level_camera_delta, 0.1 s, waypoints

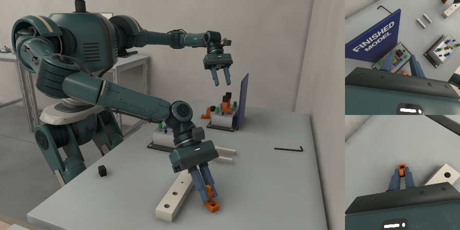R 89 407 546, 35 76 -55, -84 0 -54, 13. L 205 265 1086, 16 76 -62, -97 1 -25, 40. Base. Camera 438, 0 35 94, 100 -1 0

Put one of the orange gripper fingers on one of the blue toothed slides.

R491470533500500500487 L500500500500501501501 B500500500
